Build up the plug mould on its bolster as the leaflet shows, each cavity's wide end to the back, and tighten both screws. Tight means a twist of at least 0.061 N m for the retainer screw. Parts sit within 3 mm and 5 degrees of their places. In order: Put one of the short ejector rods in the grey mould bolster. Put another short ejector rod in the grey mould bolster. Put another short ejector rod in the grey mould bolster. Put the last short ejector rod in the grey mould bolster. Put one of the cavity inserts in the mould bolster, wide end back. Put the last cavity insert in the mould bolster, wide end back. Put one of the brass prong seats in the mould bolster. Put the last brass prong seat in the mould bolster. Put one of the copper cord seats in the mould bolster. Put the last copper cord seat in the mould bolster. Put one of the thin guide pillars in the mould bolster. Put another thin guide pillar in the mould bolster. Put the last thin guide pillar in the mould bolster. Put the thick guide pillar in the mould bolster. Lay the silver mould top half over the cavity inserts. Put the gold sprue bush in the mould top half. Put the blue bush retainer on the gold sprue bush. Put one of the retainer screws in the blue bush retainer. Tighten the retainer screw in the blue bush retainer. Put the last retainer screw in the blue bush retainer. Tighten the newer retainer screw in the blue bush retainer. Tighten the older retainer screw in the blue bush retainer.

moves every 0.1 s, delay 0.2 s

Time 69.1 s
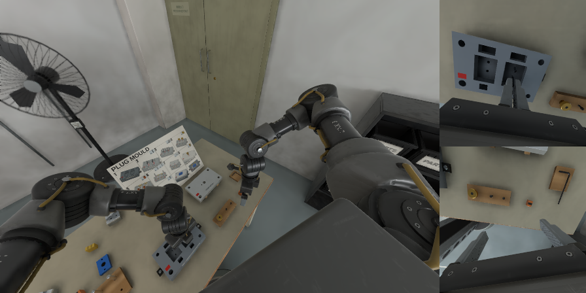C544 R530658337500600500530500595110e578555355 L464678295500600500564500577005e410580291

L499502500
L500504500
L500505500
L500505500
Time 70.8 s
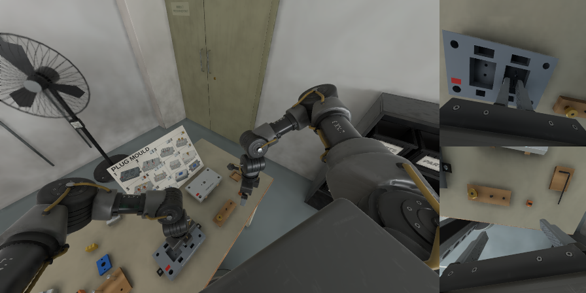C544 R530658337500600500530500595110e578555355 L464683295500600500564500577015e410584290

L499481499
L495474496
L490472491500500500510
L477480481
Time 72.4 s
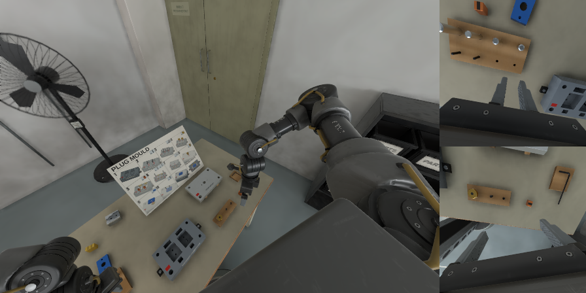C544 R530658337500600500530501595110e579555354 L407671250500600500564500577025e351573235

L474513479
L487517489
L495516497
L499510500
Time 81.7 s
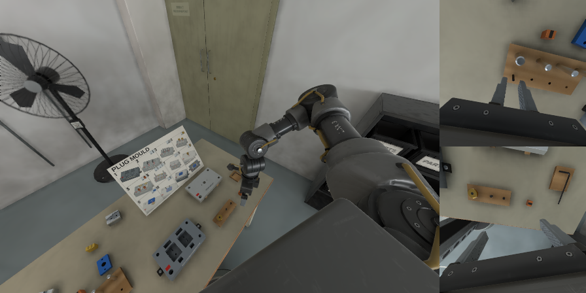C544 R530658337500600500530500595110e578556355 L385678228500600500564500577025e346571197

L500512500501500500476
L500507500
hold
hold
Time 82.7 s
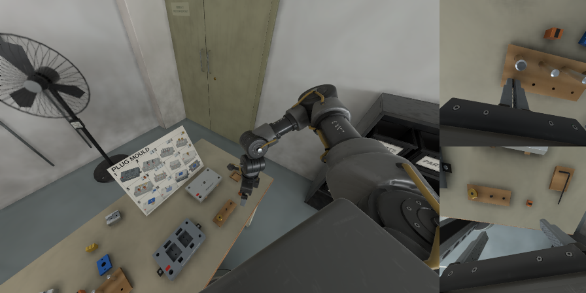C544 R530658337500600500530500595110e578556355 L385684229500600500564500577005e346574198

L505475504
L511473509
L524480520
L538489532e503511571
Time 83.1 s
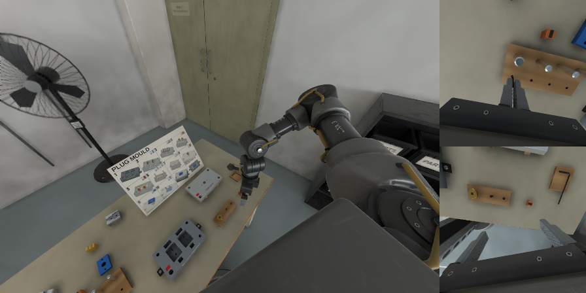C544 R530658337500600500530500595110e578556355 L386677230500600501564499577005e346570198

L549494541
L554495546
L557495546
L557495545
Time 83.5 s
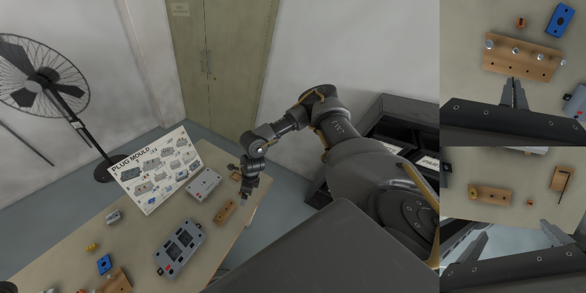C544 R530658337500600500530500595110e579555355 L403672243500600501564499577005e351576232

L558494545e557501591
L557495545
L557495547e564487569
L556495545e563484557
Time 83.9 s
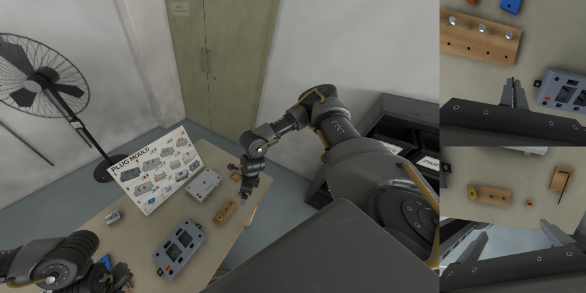C544 R530658337500600500530500595110e578555355 L426669262500600500564500577005e373578269

L549496539500500500500
L541501532
L526512521
L515522512
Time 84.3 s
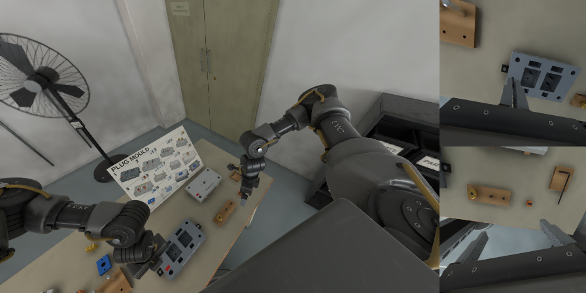C544 R530658336500600500530501595110e578555354 L448668279499600500564501577005e395574287

L505525505
L501520501
L500511500
L500504500
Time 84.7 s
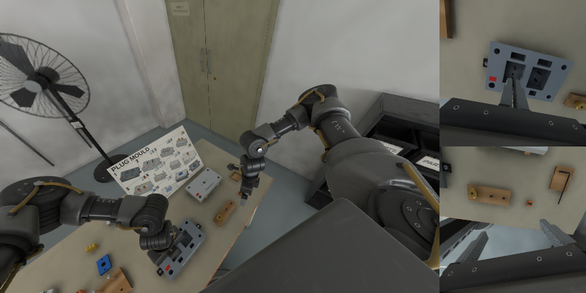C544 R530658337500600500530500595110e578555354 L454676283500600500563500577005e399581287

hold
hold
hold
hold
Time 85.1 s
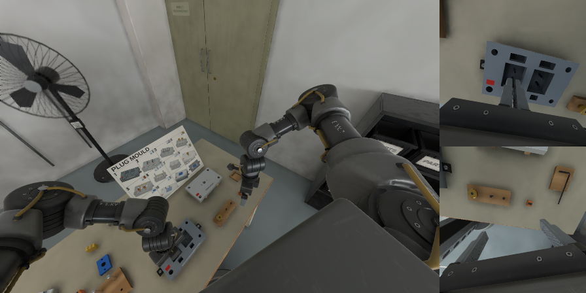C544 R530658337500600500530500595110e578555355 L454678283500600500564500577005e399582286

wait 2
L499500499
L499502499
L499504499
L500505500
L500505500
L500508500
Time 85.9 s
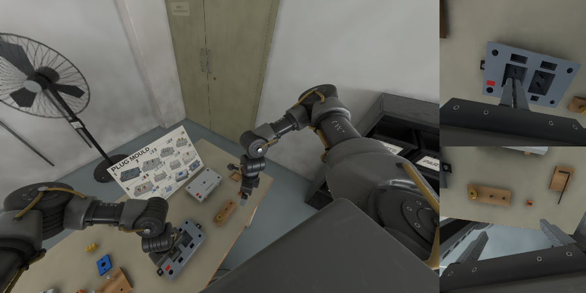C544 R530658337500600500530500595110e578555355 L454679283500600500564500577005e399583286

L500509499
L500506499
L500505499
L500504499
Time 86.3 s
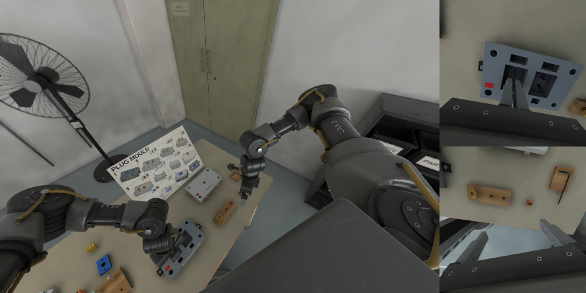C544 R530658336500600500530500595110e578555354 L454682283500600500564500577005e399585285

hold
hold
hold
L500500499499500500510
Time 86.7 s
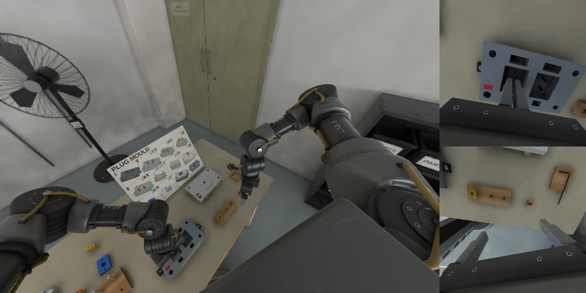C544 R530658337500600500530500595110e578555354 L454683283500600500564500577005e399586285

hold
L500500500500500500500
hold
L500495500
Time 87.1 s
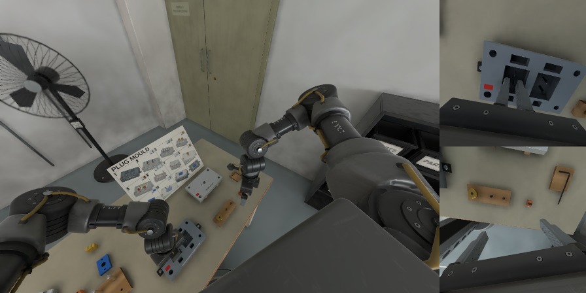C544 R530658337500600500530500595110e578555355 L454683283500600500564500577015e399586285

L499487500
L497477500500502500500e497480506
L494471500500505500500e494474506
L483475500501513501540e486474501
L469486500501523501540
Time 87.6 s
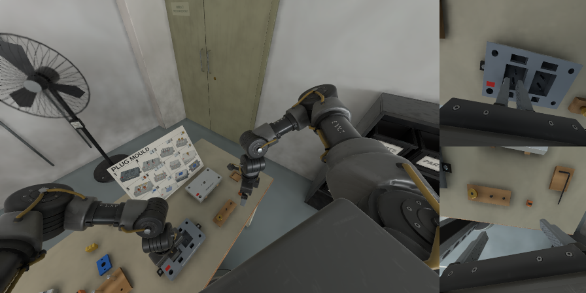C544 R530658337500600500530500595110e578555355 L453676283500600500565500576015e398579287

L456495501502533501540
L446499501503540502536
L442500503503544502500
L438500507503546501500
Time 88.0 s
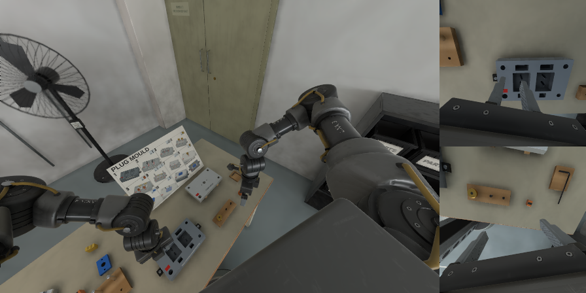C544 R530658337499600500530501595110e578555354 L439671284499600503588500547046e383572280

L438500513503543500500e452482455
L436501520504541500500
L439501527503537499500e469492461
L442501533502532499500e480497472
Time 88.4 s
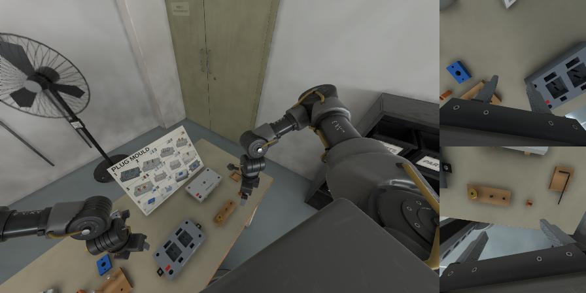C544 R530658337500600500530500595110e578555355 L413671288501600508599500487061e364565263

L445501537502528499500e492495489
L447501542503525499500
L451501541502522499500
L454501539502520500500
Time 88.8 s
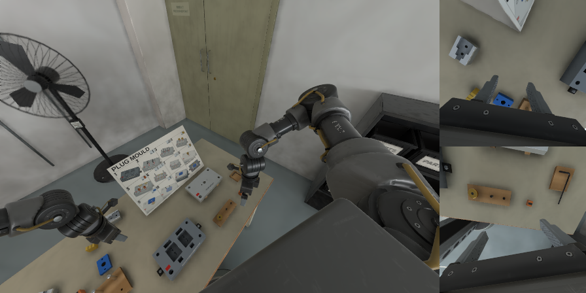C544 R530658337500600500530500595110e579555355 L390672303507599509584499445061e360563257

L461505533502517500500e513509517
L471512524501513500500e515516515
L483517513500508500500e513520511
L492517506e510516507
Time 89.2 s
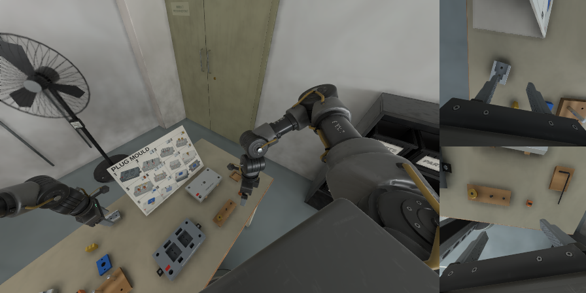C544 R530658337500600500530500595110e578555354 L372673318511599509566500425061e365566263

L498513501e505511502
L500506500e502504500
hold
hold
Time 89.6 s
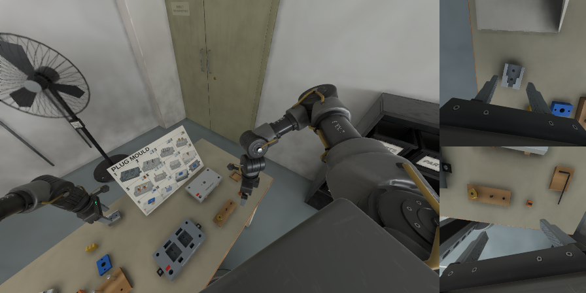C544 R530658337500600500530500595110e578555354 L369679320511599508562499422061e368571265

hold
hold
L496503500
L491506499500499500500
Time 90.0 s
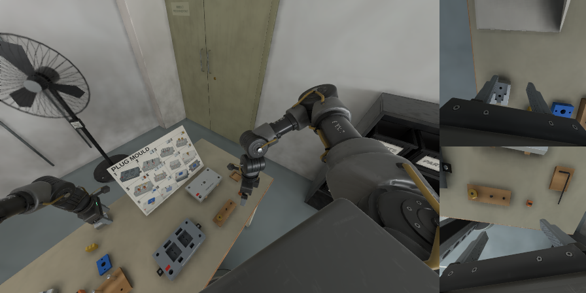C544 R530658337500600500530500595110e578555355 L369680320511599508562500422061e367571266

L488510498500498500500
L488513498
L493513499
L497510500501500500460
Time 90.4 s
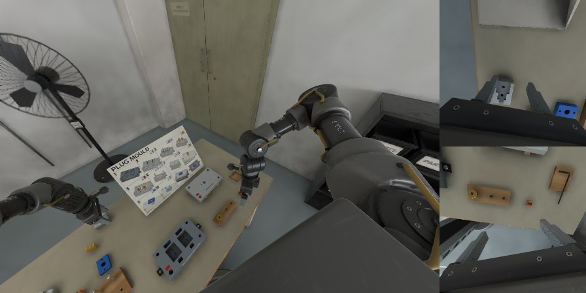C544 R530658337500600500530500595110e578555355 L365682320511599508564500423061e369575266

L500509499500500500460
L500509499499500500460
R498500502500500499500
hold
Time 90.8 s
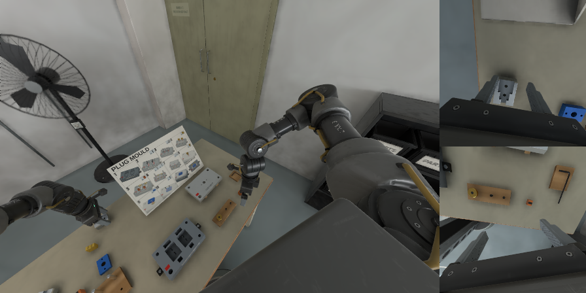C544 R529658337499600500530500595110e577556355 L363684321509599510564502423060e368576267

R498500501 L500508499499500498500
L503508495498500498460
L504508494498500498464
L501507498
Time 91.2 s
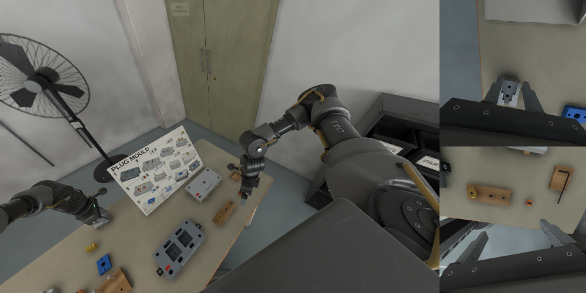C544 R530658337500600500530500595110e577555355 L363684321509599511564503423030e368576266

hold
hold
hold
L500500500
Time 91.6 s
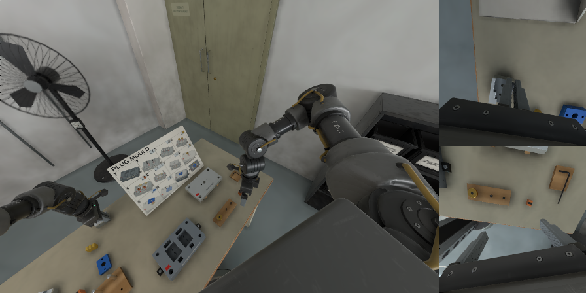C544 R530658337500600500530500595110e578555355 L364686320510599509564500423006e369577266

hold
hold
hold
hold
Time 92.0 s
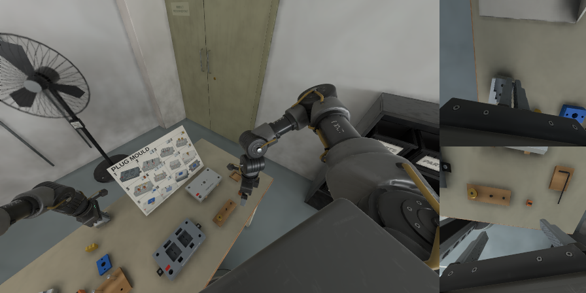C544 R530658337500600500530500595110e578555355 L364686320511599509564500423006e369576266

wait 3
L500500500500500500540
L500500500500500500540
L500500500500500500540
L500500500500500500540
L500500500500500500531
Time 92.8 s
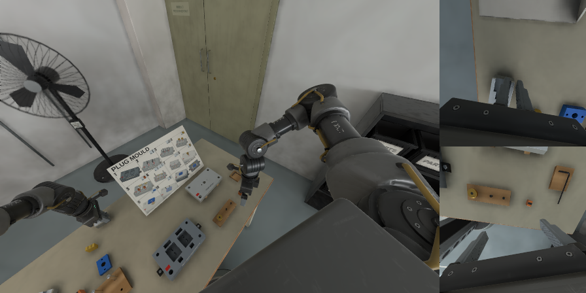C544 R530658337500600500530500595110e578555355 L364686320511599509564500423029e369577266

hold
hold
hold
hold
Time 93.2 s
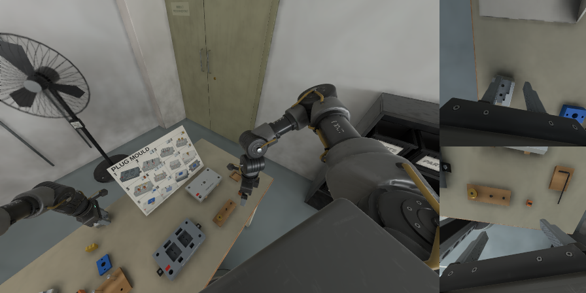C544 R530658337500600500530500595110e578555355 L364686320511599509564500423046e369577266

hold
L500499500
L499495500
L499491500
R500500500 L500489500
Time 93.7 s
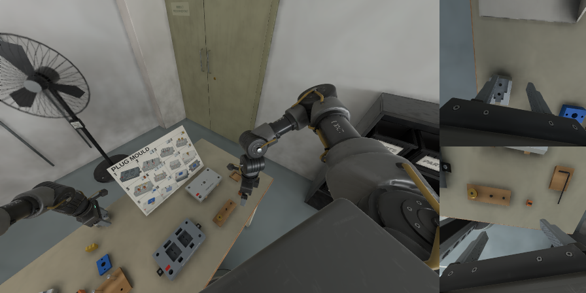C544 R530658337500600500530500595110e578555355 L364685320511599509564500423060e369576266

L500490500
L500493500
hold
hold
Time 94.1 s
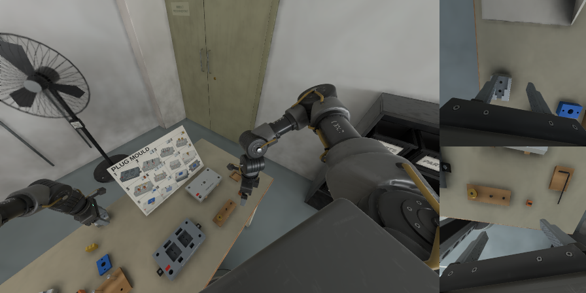C544 R530658337500600500530500595110e578555355 L364681320511599509564500423060e367573265

hold
hold
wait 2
L491500501500497500500
L482501501500494500500
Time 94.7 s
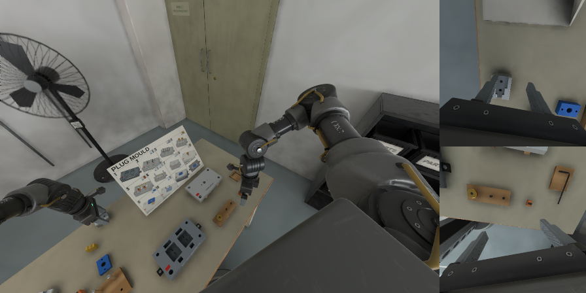C544 R530658337500600500530500595110e578555355 L364681320511599509564500423060e367573265

L480504501500494500500
L483508501500495500500
L489511501500496500500
L496513500500498500460
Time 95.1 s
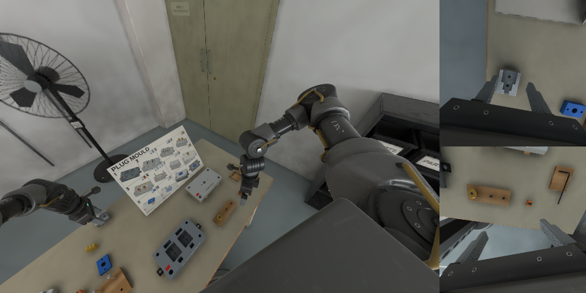C544 R530658337500600500530500595110e578555355 L357683320510599510570500429060e369576266

L500509501500500500460
L500503500500500500460
L500500500500500501460
L500499500500500501490
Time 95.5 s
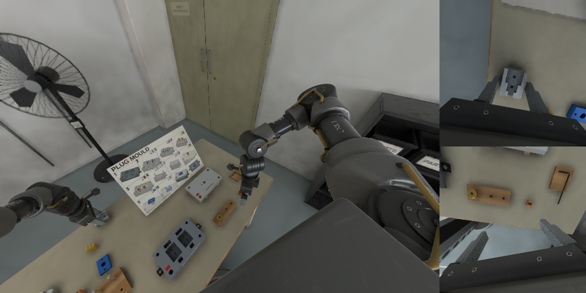C544 R530658337500600500530500595110e578555355 L356686320510599510571499430045e372580267

L500499500500500500490
L500500500500500500490
hold
hold
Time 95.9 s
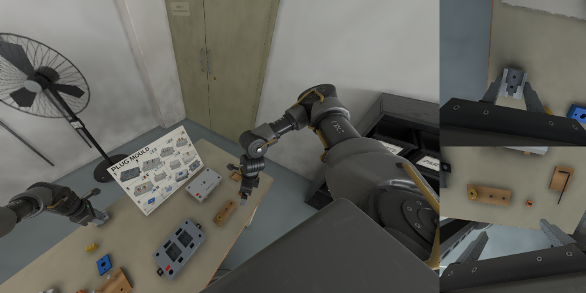C544 R530658337500600500530500595110e578555355 L356686320510599510571500430045e372580267

hold
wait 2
L501490499
L504481499500497500500
L514476497501490500500
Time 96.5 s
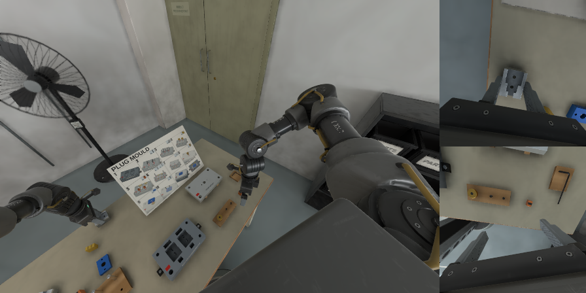C544 R530658337500600500530500595110e578555355 L356686320510599510571500430045e371579267

L528476493500482500500
L544478489500470500500
L557480488500461499500
L565484485500456499500
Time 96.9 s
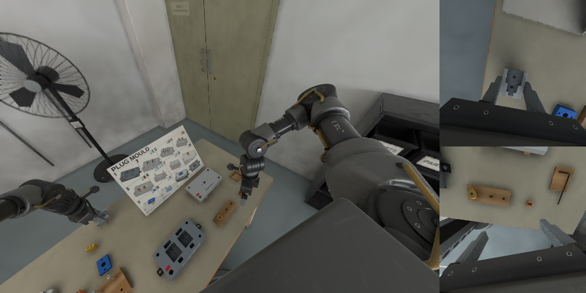C544 R530658337500600500530500595110e578555355 L364678318507599511583501444045e363571259

L566485485500456499500
L566486485500457499500e510505513
L567486485500459499500
L568488485500462500500
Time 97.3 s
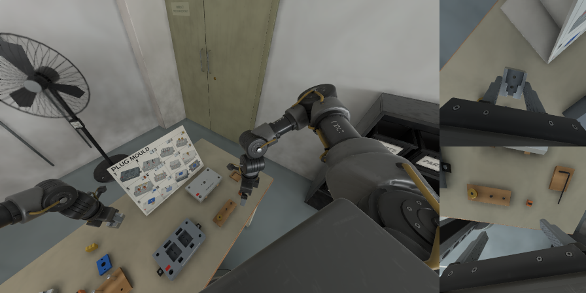C544 R530658337500600500530500595110e578555355 L389671312499599514600500504045e362573258

L570490485500466500500e535500542
L568492486499473500500e545489550
L569494486499477499500e555482553
L569497486499482500500e562481551
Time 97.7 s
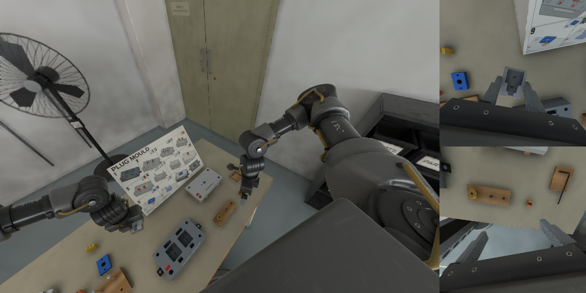C544 R530658337500600500530500595110e578555355 L417667306492599513585500553045e376573274

L569498486499486500500e568487545
L565498487499489500500e568488537
L558500488500491500500e561497526
L544506491500493500500e547507515
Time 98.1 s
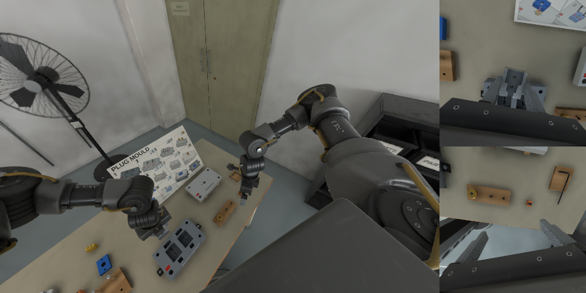C544 R530658336500600500530500595110e578555354 L445666300490599510570500571045e403567292

L529514494500495500500e531514507
L514517497
L505515499
L500508499
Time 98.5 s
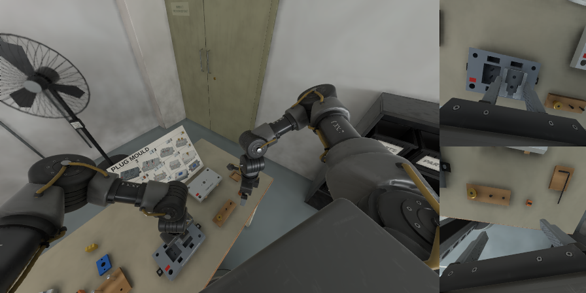C544 R530658337500600500530500595110e577555355 L461670297489599509563500577045e417572296

L500502500
hold
hold
hold
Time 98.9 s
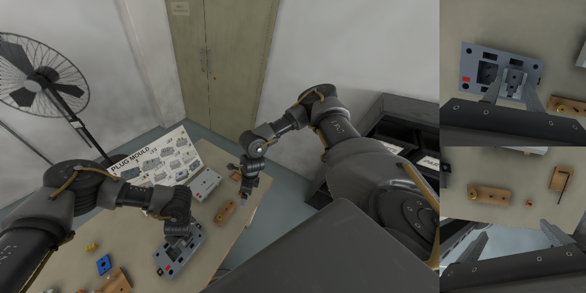C544 R530658337500600500530500595110e578555355 L462673297489599509563500577045e418574295

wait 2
L500498499
L500499499
L500500499500500499500
L500502499
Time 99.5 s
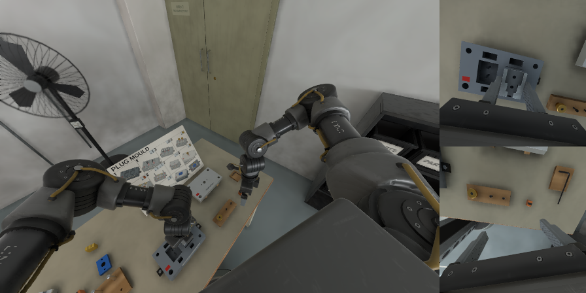C544 R530658337500600500530500595110e578555355 L462673297489599509563500577045e418574295

L500503499
L500504500
L501503500
L501503500
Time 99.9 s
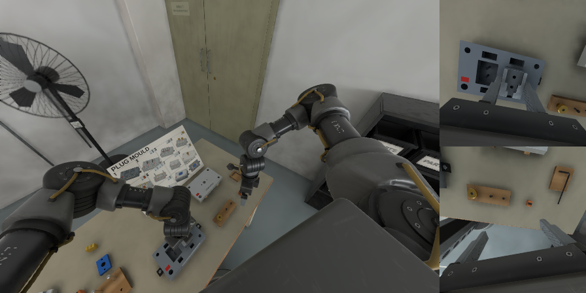C544 R530658337500600500530500595110e578555355 L462675296490599509563500577045e417575295

L500503499
L500504499
L500504499
L500504499
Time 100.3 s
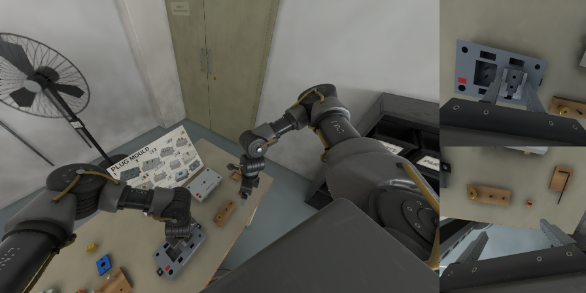C544 R530658337500600500530500595110e578555355 L462677296490599509563500577045e418577294

L500503499
L500503499
L500502499
hold
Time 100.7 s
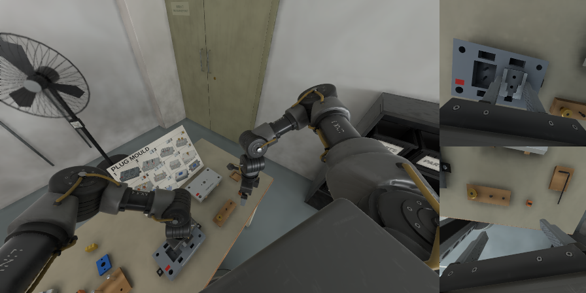C544 R530658337500600500530500595110e578555354 L462679296490599509563500577045e418578294

L500499499
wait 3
L500500499500500500510
L500500499500500500507
hold
hold
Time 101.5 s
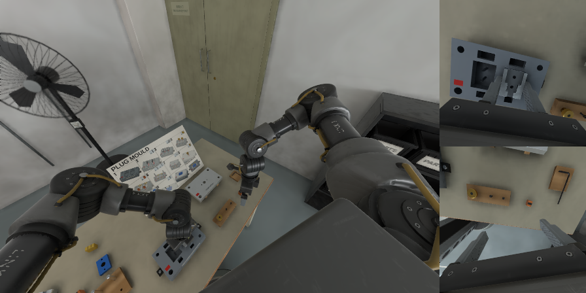C544 R530658337500600500530500595110e578555355 L462680296490599509563500577045e418579294

hold
hold
L500500500
hold
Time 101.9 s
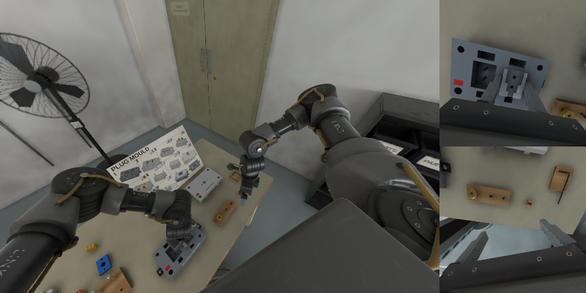C544 R530658337500600500530500595110e578555355 L462680296490599509563500577052e418579294

L500498500
L500490500
L497481499500498500500
L489478496500493500500
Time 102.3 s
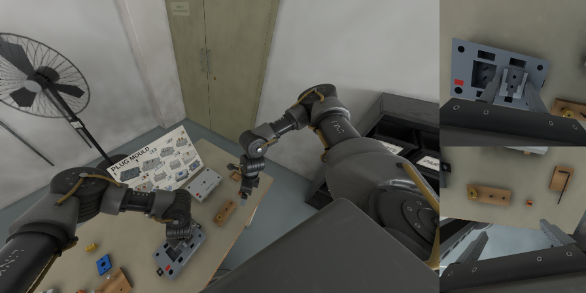C544 R530658337500600500530500595110e578555355 L462678296490599509563500577052e418578294

L478480491499487500508
L460488483499477499500e461489490
L445495477499468498500
L436499473499462498500
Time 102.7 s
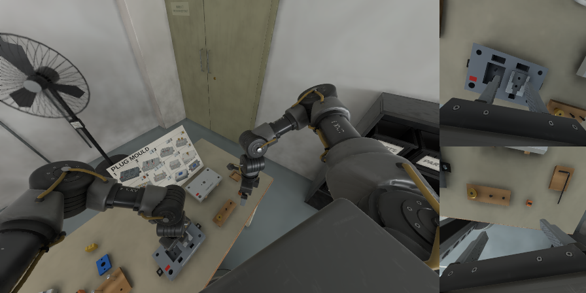C544 R530658337500600500530500595110e577555355 L453671293489599506548500588060e408572293

L433499472499461498500
L433499471500460498500
L435499472500460498500e436492447
L436499472500460498500e440490440
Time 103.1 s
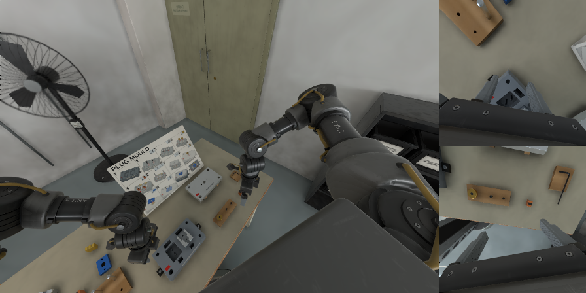C544 R530658337500600500530500595110e578555355 L426670282491600500493499600060e380571277

L434498472500460498500e444489432
L435499473501461498500e452488429
L433499473502460498500
L434499474502461499500
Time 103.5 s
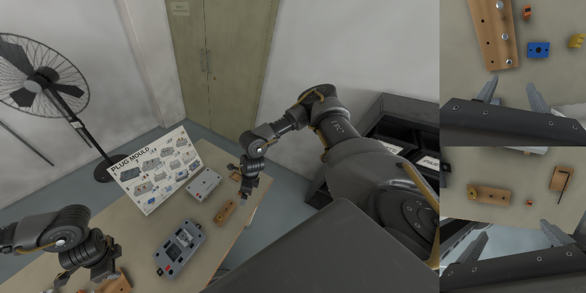C544 R530658337500600500530500595110e578555355 L398670271495600496439500579060e356567250

L434498473501461499500
L435498474502461499500
L435499474502461500500e490491441
L438501475502462500500e495493451
